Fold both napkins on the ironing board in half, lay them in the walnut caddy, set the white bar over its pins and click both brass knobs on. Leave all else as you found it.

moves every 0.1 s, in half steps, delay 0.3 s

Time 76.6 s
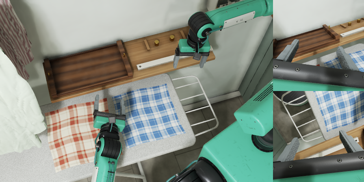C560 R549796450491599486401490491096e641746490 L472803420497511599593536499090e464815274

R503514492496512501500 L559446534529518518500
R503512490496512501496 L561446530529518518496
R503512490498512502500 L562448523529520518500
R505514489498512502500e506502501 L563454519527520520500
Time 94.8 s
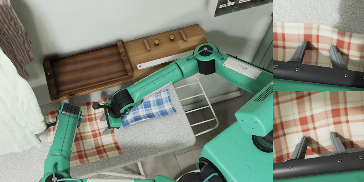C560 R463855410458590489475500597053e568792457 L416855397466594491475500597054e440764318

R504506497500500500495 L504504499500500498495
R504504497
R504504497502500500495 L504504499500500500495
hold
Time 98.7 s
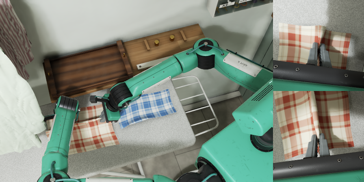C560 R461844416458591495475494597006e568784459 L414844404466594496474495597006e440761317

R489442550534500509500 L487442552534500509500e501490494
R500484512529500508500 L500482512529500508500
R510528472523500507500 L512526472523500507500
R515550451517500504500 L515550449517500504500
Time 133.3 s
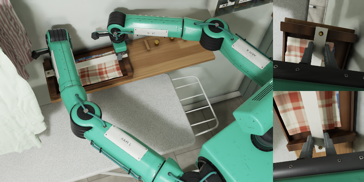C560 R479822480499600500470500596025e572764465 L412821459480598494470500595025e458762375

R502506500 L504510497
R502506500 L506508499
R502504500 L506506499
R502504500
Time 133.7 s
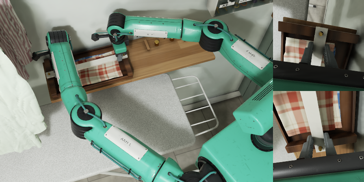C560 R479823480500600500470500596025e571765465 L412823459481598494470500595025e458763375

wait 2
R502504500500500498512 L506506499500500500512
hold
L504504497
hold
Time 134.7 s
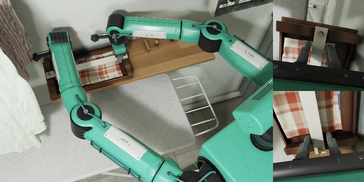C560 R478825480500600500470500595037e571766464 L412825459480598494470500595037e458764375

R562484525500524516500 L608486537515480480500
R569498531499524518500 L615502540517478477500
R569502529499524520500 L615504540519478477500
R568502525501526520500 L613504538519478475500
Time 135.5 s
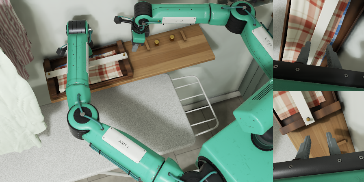C560 R497813488482598504496495600037e600761484 L446813471502600509450493586037e457761373

R569500529501524520500 L613502540519478475500
R569502529501524518500 L611500539519478475500
R567502529501526518500 L611502539519478475500e510520513
R567502529501526518500 L611500539519478477500e512520516
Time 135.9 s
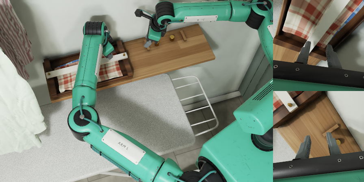C560 R511813494469595510516495599037e621763491 L469814480516596523435492576037e457765373

R571504530501524518500 L611504539519480477500
R573510530500522516500 L609508541517482479500
R574520534502516512500 L601520542512486484500
R578538537501510506500e575518487 L593540541507492491500
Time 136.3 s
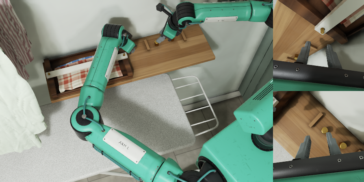C560 R525814500459589518535497594037e641766493 L493814488526588538423496563037e459770376

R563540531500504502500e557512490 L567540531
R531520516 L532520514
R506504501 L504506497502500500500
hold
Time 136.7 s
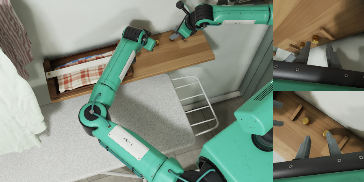C560 R541819508454585524546500589037e660771491 L514819498532582549416500554037e465775383

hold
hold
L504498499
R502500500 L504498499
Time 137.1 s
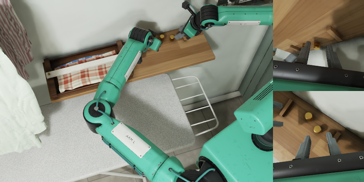C560 R545822510453585524546500589037e664771490 L518822500532581550416500554037e467777385

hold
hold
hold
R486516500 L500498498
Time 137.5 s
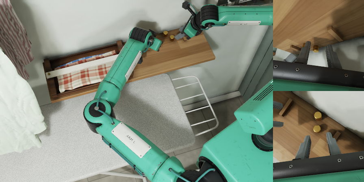C560 R546822510453585524546501589037e664771490 L519822500532581549416500554037e467777385

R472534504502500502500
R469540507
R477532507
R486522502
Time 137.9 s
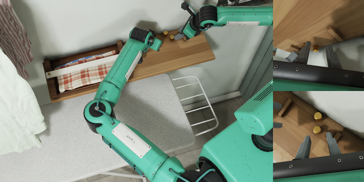C560 R544825511453585524546501589037e663772490 L519822500532581550416500554037e467777386

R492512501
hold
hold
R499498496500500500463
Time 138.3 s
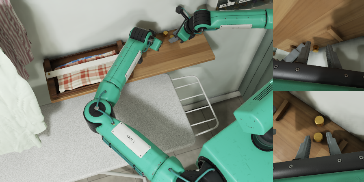C560 R540831512453585524546500589037e658775491 L519822500532581549416500554037e467777386

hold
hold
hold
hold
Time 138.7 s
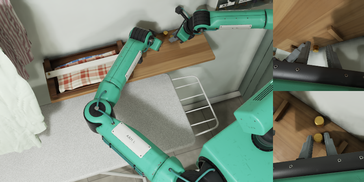C560 R539832513453585524546500589021e658776491 L519822500532581550416500554037e467777386

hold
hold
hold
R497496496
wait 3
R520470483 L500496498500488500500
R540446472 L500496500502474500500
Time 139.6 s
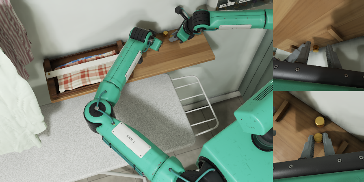C560 R539831512453585524546500589021e657776491 L519822500532581549416500554037e467777386

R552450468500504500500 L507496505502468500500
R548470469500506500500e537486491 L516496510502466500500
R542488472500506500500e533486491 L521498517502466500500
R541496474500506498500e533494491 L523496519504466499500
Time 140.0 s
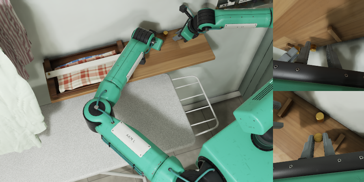C560 R544825509453585525547500589021e662774490 L519822501526581553410500544037e467776386

R541500474500508498500e529506490 L523500517502466500500
R539496474500508500500e529500490 L525492517502466502500
R540498472500508500500 L524496515502466502500
R543498474500508500500 L524498515502464500500
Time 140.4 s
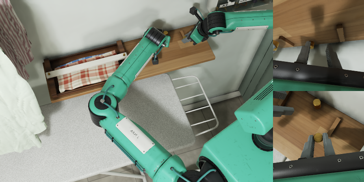C560 R554823504454585527551500586021e671771488 L523822505512580559402500520037e471773390

R541496474500508500500 L523492519504464499500
R540500472500508500500 L525496517502466500500
R540498472500508500500 L524496515502466500500
R539498474500508498500 L522496513502468500500
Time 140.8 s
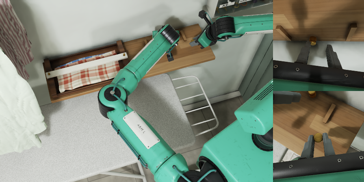C560 R563822499456585530556500583021e678771485 L529821509496580561400500494037e478771396

R524498482 L515496506502480502500
hold
R497498496500500500500 L497498496
hold
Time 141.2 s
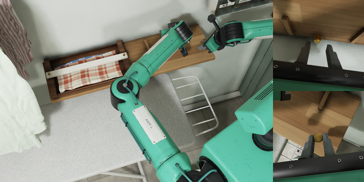C560 R571822494458585533561500579021e686771482 L534821512483579559404500471037e488770403

hold
hold
R502498498
R502498498
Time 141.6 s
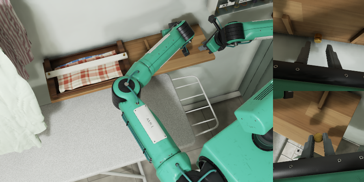C560 R571822494458585532561500579021e686771482 L533821512481579559405500470037e490770404

hold
hold
L493516511
L490536526500500498500
L490542530
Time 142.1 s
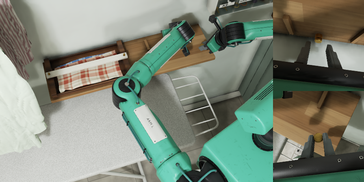C560 R571822494458585532561500579021e687771481 L534821512481579559405500470037e490770404

L491532523
L494520515
R499496496 L495510507
hold
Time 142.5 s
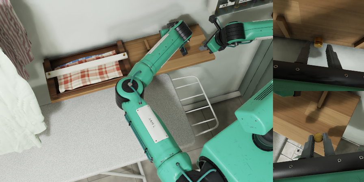C560 R571822494458585532561500579021e687771481 L532828517482579558405500470037e493774406

hold
L500498498502500500463
hold
L499498496
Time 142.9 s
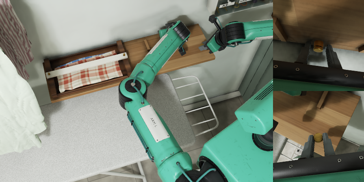C560 R571822494458585532561500579021e687771481 L531831520482579558405500470037e495776407

hold
hold
hold
hold
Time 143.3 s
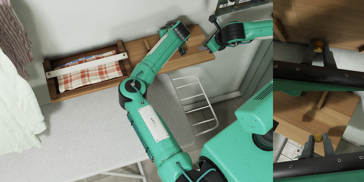C560 R571822494458585532561500579021e687771481 L531831520482579559405501470021e495776407

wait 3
R499484496 L499458492
R497468492 L496420486500498500500
R484458488500502500500 L474412473500494500500
R465460485500504500500e458486520 L450430459500490500500e456458478
R447466483500506500500e437484527 L422452450500486500500e444466464
R437476483500506500500 L406470447500482500500
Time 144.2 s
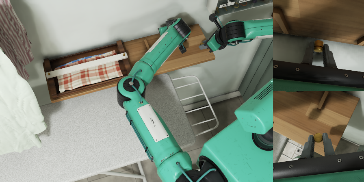C560 R571820494458585532561500579021e687770482 L531823519482579559405501470021e493772406

R435486483500508500500 L399486446500480500500
R437490485500508500500 L402490447500478500500
R437496485502508500500 L402496447498476500500
R437498485502510500500 L400498448500476500500
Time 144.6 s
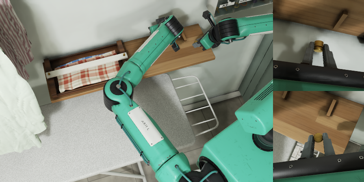C560 R561813491459585534564500577021e675768487 L516813510476579557408500460021e481765398

R435498483500510500500 L398500448500478500500
R435498483500508502500 L397500446500478500500
R435498483500508502500e424496507 L399498446500476500500e461494453
R437498485500510500500 L402498447500476500500
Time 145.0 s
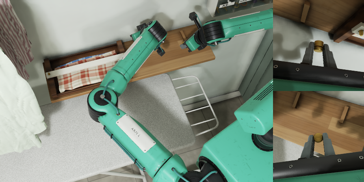C560 R548812488462585537569500572021e659768491 L495811499467579552416500446021e469764388

R437496485500510500500 L402498447500478500500
R435500485500508500500 L400500448500478500500
R435498485502508500500 L400498448500478500500
R437498483502508502500 L400498448500476500500
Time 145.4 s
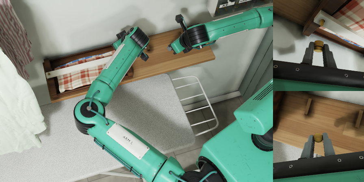C560 R534812486464585539574500568021e642767493 L473812489459579546426501433021e460763377

R437498483500508502500 L401498445500476500500
R437498485500508500500 L402498447500478500500
R437498487500510500500 L402498447500478502500e483498466
R437498487500510502500 L402498447500476502500e485498468
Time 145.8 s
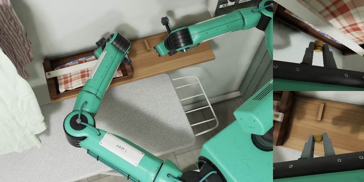C560 R520813483467585541578500563021e626768492 L452812478452579538438501421021e453764367

R439498484500508502500 L404498447500478500500
R441498484500508502500 L408498450500480500500
R447500485 L426498462500486500500
R458496486 L450496477
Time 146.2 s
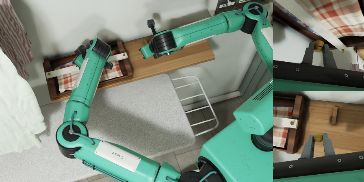C560 R506813480470585543582500557021e610768488 L430812467446579530452501412021e449764358

R479496491 L476496489
L496494499500500502500
R504496501500500500500
hold
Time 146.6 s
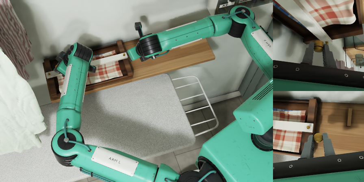C560 R494813477471585544584501554021e598767483 L413813459444579524462501408021e446765352

hold
R502498498
hold
L506496499
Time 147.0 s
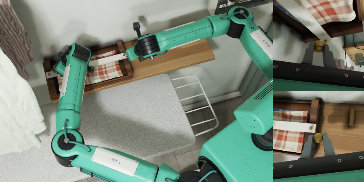C560 R493813477471585544584501554021e597767483 L412812459443579524462500408021e446765352

L508496501
R504498499
hold
hold
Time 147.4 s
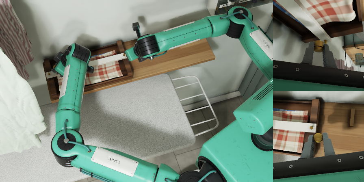C560 R493813477471585544584501554021e597767483 L412813459443579524462501408021e446765352

R481500511 L479500493
R461504522 L458504488
R458508520 L456510486
R472510514 L468510490
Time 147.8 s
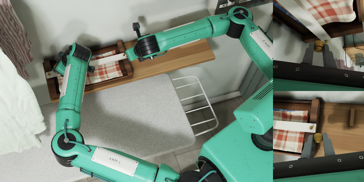C560 R493813477471585544584501554021e597767483 L413813459443579524462501408021e446765352

R489504506 L487504494
R500500502
hold
hold
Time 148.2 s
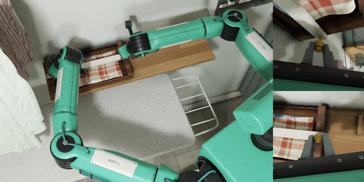C560 R485815481471585544584500554021e592768480 L404815457444579524462501408021e446766351

hold
hold
hold
hold
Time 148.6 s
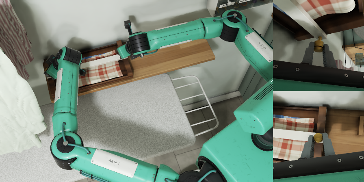C560 R485815482471585544584501554021e591769480 L404815457443579524462501408021e446766350

R504496501
hold
hold
hold
R504502499 L502500500
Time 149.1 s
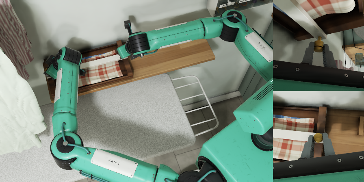C560 R485815482471585544584500554021e591769480 L404815457443579524462501408021e446766350

R504508499 L502506500
R504512499 L504510499
R502512500 L504510499
R504512499 L504510499
R504510499 L504510499
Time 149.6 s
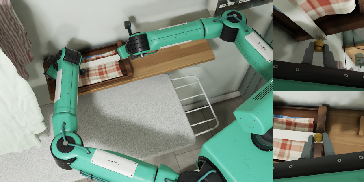C560 R485817482471585544584501554021e591769480 L404816457443579524462501408021e446767351

R504510499 L504510499
R504514499 L504512499
R504516499 L504516499
R504520499 L502520500
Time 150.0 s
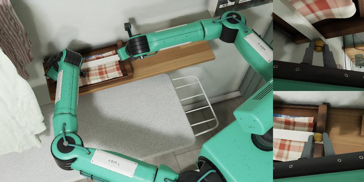C560 R485819482471585545584501554021e591770479 L404818457443579524462501408021e446768351

L502522500
R504520501
hold
hold
